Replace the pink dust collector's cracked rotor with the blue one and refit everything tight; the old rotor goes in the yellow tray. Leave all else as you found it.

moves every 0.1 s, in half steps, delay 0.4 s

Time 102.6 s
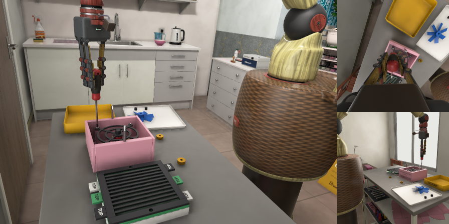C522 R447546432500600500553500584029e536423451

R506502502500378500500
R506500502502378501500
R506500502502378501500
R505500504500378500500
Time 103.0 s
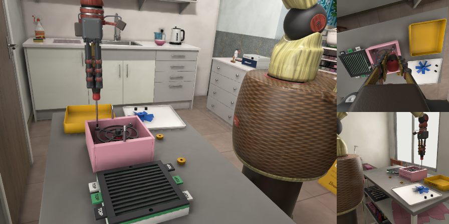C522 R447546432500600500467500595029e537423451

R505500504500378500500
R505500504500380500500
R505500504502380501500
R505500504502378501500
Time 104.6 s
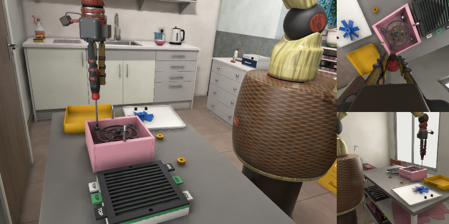C522 R448546432500600500498500400029e537423451

R504492500500594500500
R504496500498614499500
R504496502500618500500
R502496501501618498500
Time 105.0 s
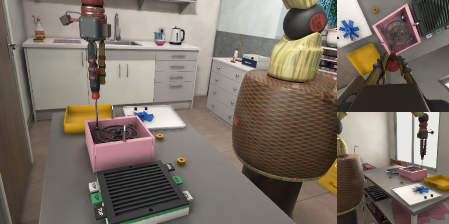C522 R448545433500600500495500400029e537422452

R503496499500618500500
R502496501500620500500
R502496501500620500500
R502496501498620499500
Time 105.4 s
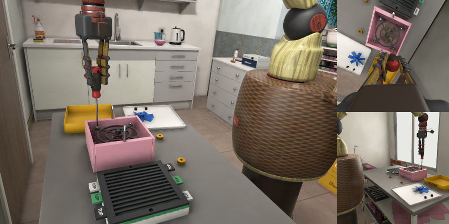C522 R448545432500600500426500433029e538422451

R502496501498618499500
R501496503500618500500
R499496502501620498500
R499496502500620500500
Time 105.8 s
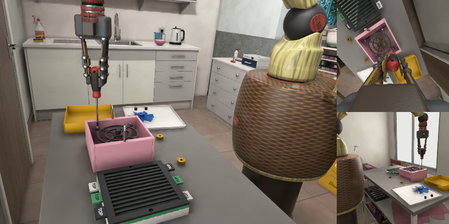C522 R448545432500600501401500516029e538422451

R501496503500620500500
R503496503500620500500
R501494503500618500500
R500496504500618500500
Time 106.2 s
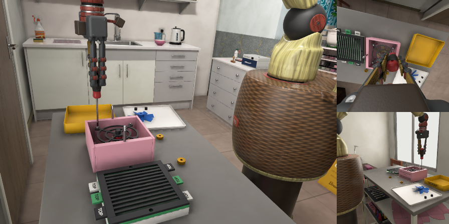C522 R447545432500600500451500587029e537423451

R502496505498620499500
R503496503498620499500
R503496503500618500500
R503496503500618500500
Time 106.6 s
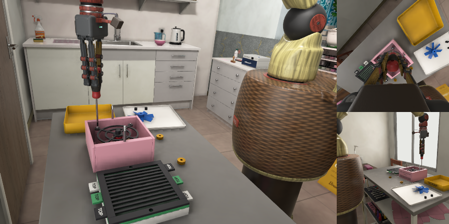C522 R447545432500600500537500593029e537423451

R505498504500612500500
R503504503500570500500
R503510503500516500500
R501508503500454500500
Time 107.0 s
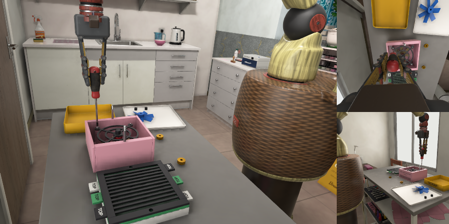C522 R447545432500600500596500529029e537423451

R502502501500406500500
R502502501499384502500
R504502502499380502500
R504502500499380502500
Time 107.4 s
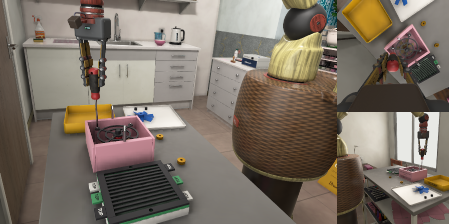C522 R447546432500600500598500478029e537423451

R504502500500378500500
R504502500500378500500
R506502502500378500500
R506502502499378502500
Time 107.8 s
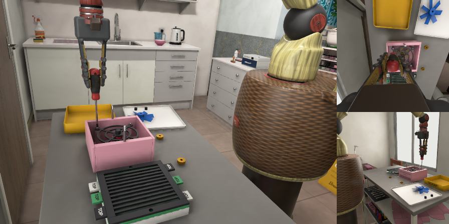C522 R447546432500600500585500553029e536424451

R506500502499380502500
R506500502500380500500
R506500502502378501500
R506500502502378501500
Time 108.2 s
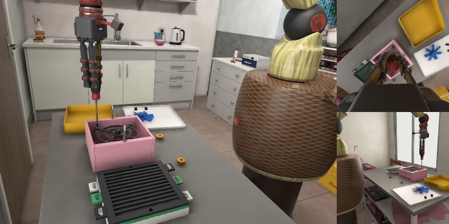C522 R447546432500600500511500599029e536424451

R507500503500378500500
R507500505500378500500
R505500504500380500500
R505500504500380500500
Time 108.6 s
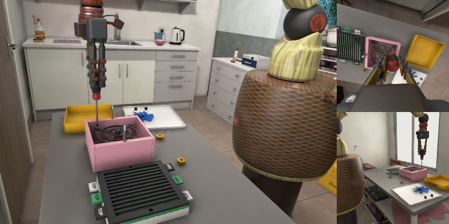C522 R447546432500600500429500571029e537423451

R505500504502378501500
R505500504501378503500
R505500504500380500500
R502500505500380500500
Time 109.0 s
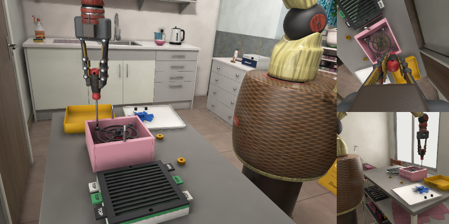C522 R448546432500600500401500489029e537423451

R502500505500386500500
R503500503502428501500
R504500502502474501500
hold
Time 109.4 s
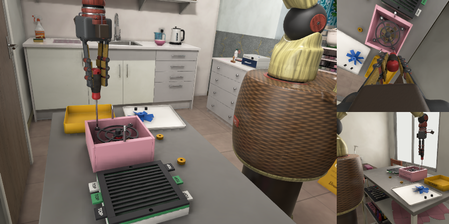C522 R448546432500600500447500415029e537423451

R503500503
hold
R503492503
R503486503500508500500
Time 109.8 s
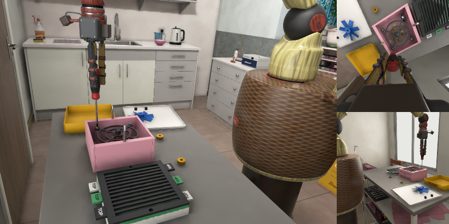C522 R448546432500600500498500400029e537423451

R504486502500548500500
R504490502500594500500
R504494500500616500500
R504496500500618500500
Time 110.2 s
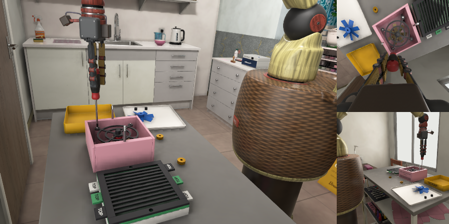C522 R448546432500600500498500400029e537423452

R504498502501618498500
R502496501501620498500
R500496500500620500500
R502496501500618500500
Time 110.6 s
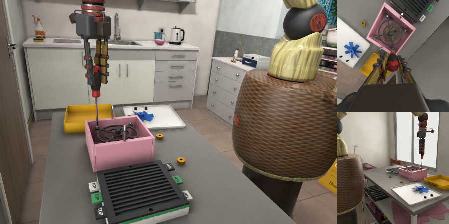C522 R448545432500600500443500418029e538422451

R504496502500618500500
R502496501500620500500
R502496501500620500500
R499496502498620499500
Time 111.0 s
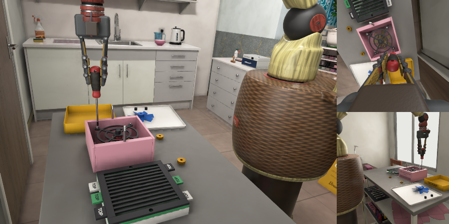C522 R448545432500600501400500493029e538422451

R499496502498620499500
R501496503500618500500
R503496503500618500500
R503496503500620500500
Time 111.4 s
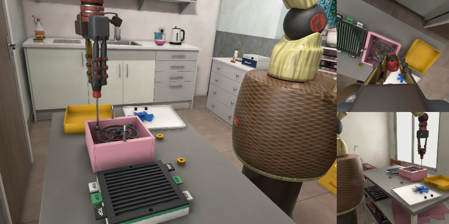C522 R448545432500600501432500574029e538422451

R502496505500620500500
R500496504500618500500
R500496504500618500500
R503496503498620499500
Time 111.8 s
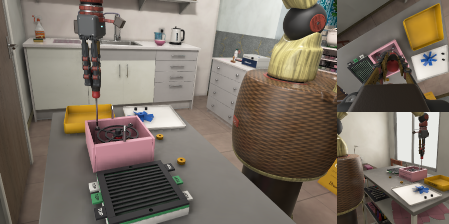C522 R447545432500600500515500599029e537423451

R505496504498620499500
R505498504500612500500
R503504503500570500500
R504510502500516500500
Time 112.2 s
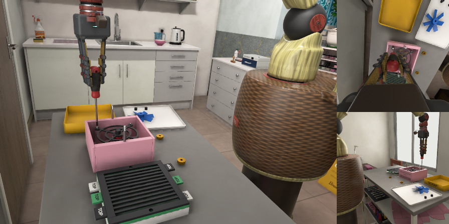C522 R447545432500600500587500550029e537423451

R502508501500454500500
R502502501500406500500
R502500501500384500500
R502500501500380500500
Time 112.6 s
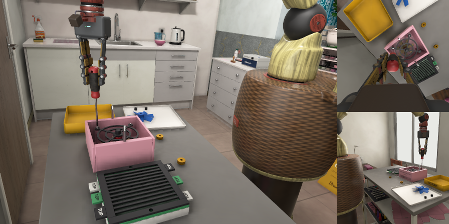C522 R447545432500600500597500477029e537423452

R504500502500380500500
R504500500499380502500
R506500500499378502500
R504500500500378500500
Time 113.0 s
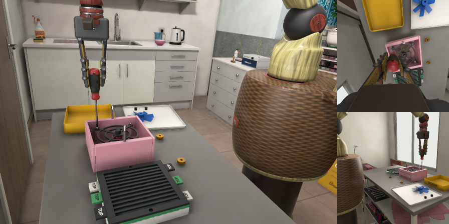C522 R447546432500600500594500533029e537424451

R504500502500380500500
R506500502500380500500
R506500502500380500500
R506500502500378500500
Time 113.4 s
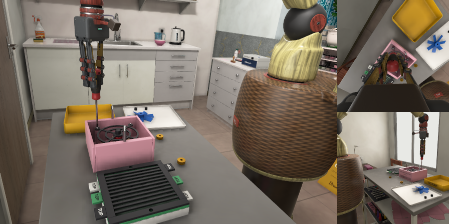C522 R447546432500600500533500594029e537423451

R506500502500378500500
R506500502500380500500
R505500504500380500500
R505500504500380500500
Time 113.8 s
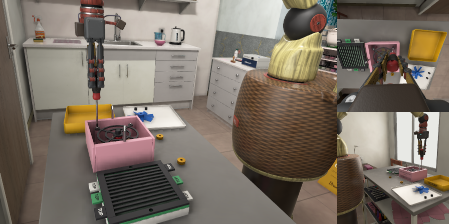C522 R447546432500600500447500585029e537423451

R505500504502380501500
R505500504502378501500
R504500506500378500500
R504500506500380500500
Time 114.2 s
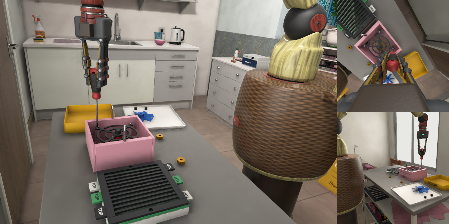C522 R448546432500600500401500511029e537423451

R502500505502380501500
R503500503502388501500
R503500503502428501500
hold
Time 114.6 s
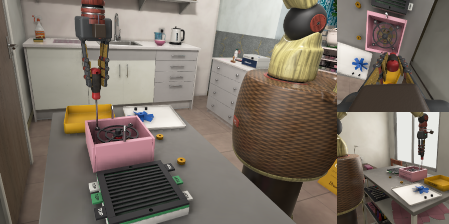C522 R448546432500600500430500429029e537423451

hold
hold
R503492503
R503486503500508500500
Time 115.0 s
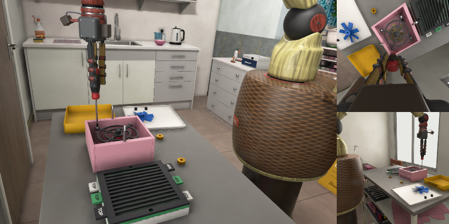C522 R448546432500600500496500400029e537423451

R503484503500548500500
R504490502500594500500
R504494500500616500500
R503496499501618498500
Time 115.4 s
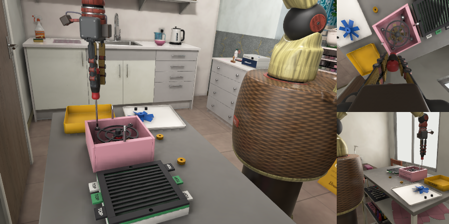C522 R448546432500600500497500400029e537423452

R503496499501618498500
R502498501500620500500
R502496501500620500500
R502494501500618500500
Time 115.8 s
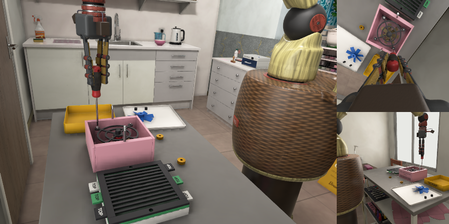C522 R448544432500600500434500425029e538422452

R502494501500618500500
R502496501500620500500
R502498501500620500500
R501498503498620499500
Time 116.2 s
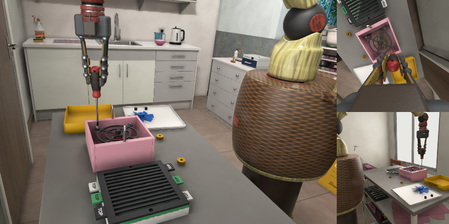C522 R448545432500600501400500504029e538422451

R501496503498620499500
R501496503500618500500
R501496503500618500500
R501496503500620500500
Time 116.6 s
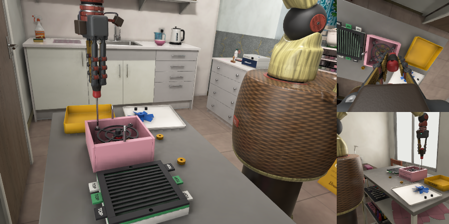C522 R448545432500600501441500581029e538423451

R500496504500620500500
R502496505500618500500
R502496505500618500500
R503496503500620500500
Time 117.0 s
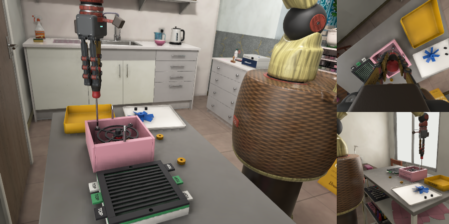C522 R447545432500600500526500596029e537423451

R503496503498620499500
R503498503498612499500
R503504503500570500500
R503510503500516500500
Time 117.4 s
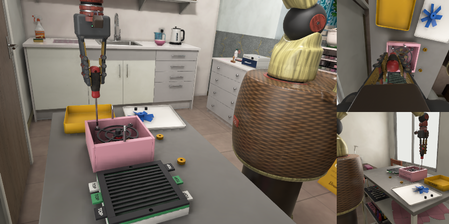C522 R447545432500600500592500540029e537423451

R504506502500454500500
R502500501499406502500
R502500501499384502500
R502500501500380500500
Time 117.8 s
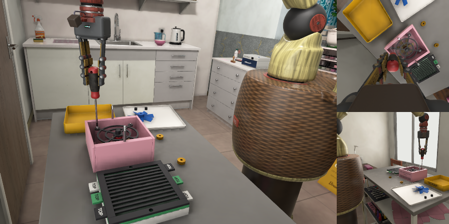C522 R447546432500600500597500477029e537423452

R503500499500380500500
R504500500499380502500
R506500500499380502500
R504500502500380500500
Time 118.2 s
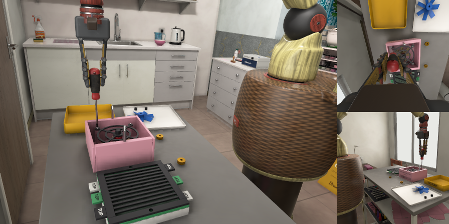C522 R447546432500600500590500544029e537424451

R504500502500380500500
R506500502500380500500
R506500502500380500500
R506500502500380500500
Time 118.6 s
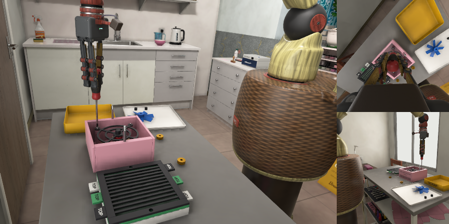C522 R447546432500600500522500597029e537423451

R506500502500378500500
R506500502500378500500
R505500504500380500500
R505500504500380500500
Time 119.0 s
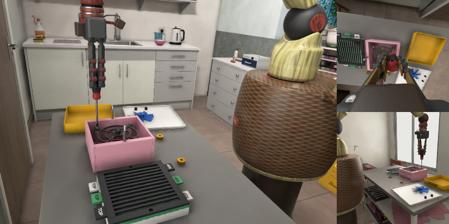C522 R447546432500600500438500578029e537423451

R505500504502380501500
R505500504502380501500
R505500504500380500500
R504500506500380500500
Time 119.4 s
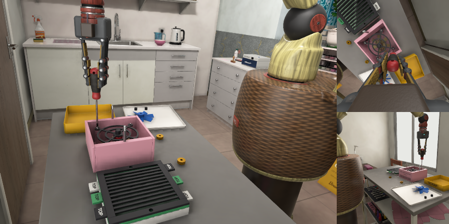C522 R448546432500600500400500500029e537423451

R502500505499380502500
R502500505500388500500
R503500503502430501500
R503500503502474501500
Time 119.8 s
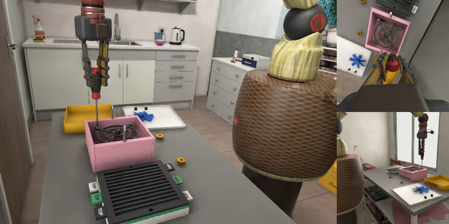C522 R448546432500600500438500422029e537423451

hold
hold
R503492503500500500500
R503484503500508500500
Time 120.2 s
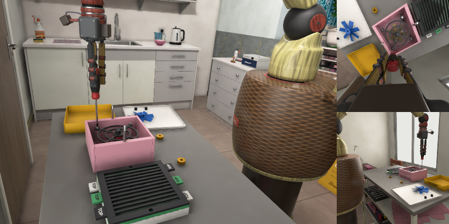C522 R448546432500600500497500400029e537423452

R504484502500550500500
R504490500500594500500
R504496500500616500500
R504496502500620500500
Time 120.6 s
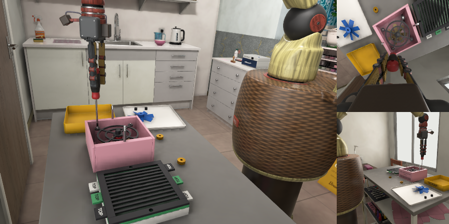C522 R448546433500600500498500400029e537423452

R502496501501618498500
R502496501501618498500
R503496499500620500500
R503496499500620500500
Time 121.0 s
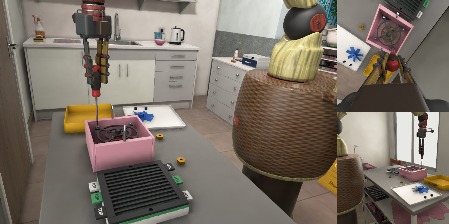C522 R448544432500600500434500425029e538422452

R502496501500618500500
R501496503500618500500
R499496502500620500500
R499496502500620500500
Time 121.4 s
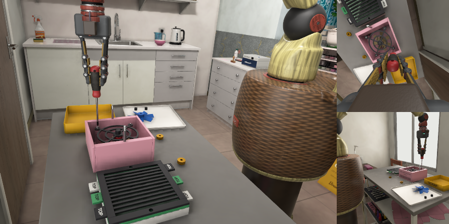C522 R448544432500600501400500505029e538422451

R501496503500620500500
R501496503500620500500
R501496503498618499500
R501496503500618500500
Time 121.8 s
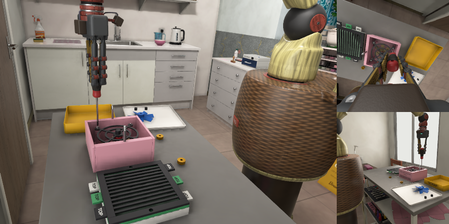C522 R447544432500600501441500581029e538423451

R500496504500620500500
R503496503500620500500
R503496503500620500500
R502496505500618500500
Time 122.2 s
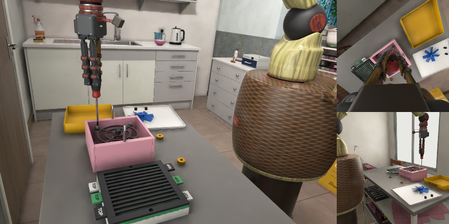C522 R447544432501600500526500596029e537423451

R502496505500618500500
R505498504500612500500
R503504503500570500500
R503510503500516500500
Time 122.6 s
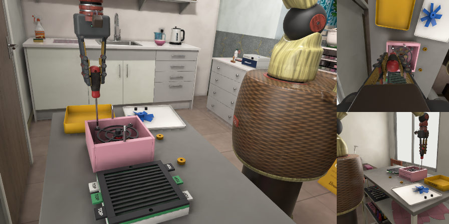C522 R447544432501600500592500539029e537423451

R502506501500454500500
R504500502500406500500
R502500501499384502500
R504500500499380502500
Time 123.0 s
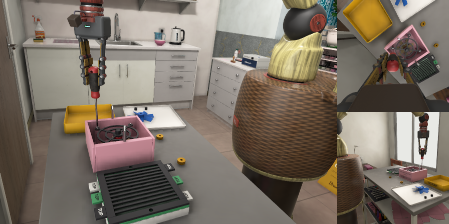C522 R447545432500600500597500477029e537423452

R504500500500380500500
R504500500500380500500
R504500502500380500500
R504500502500380500500
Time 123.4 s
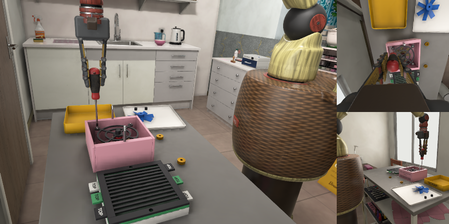C522 R447546432500600500590500544029e537424451

R506498502500380500500
R506498500500380500500
R506498500500380500500
R506498502500382500500
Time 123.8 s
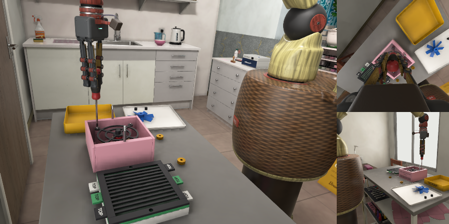C522 R447546432500600500522500598029e537424451

R505498504500382500500
R505498504500380500500
R505498504500380500500
R505498504500382500500
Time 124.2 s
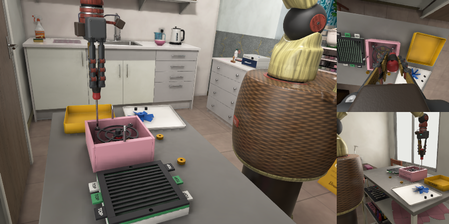C522 R447546432500600500437500578029e537423451

R505498504500382500500
R505498504502380501500
R503498503502380501500
R502498505500380500500
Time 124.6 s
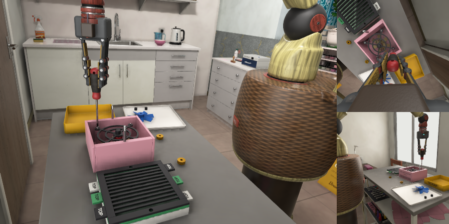C522 R448546432500600500400500499029e537423451

R500498504500380500500
R500498504500390500500
R503498503502430501500
hold
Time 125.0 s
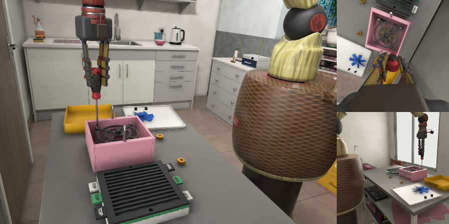C522 R448546432500600500438500421029e538423451

hold
R503498503500500500500
hold
hold
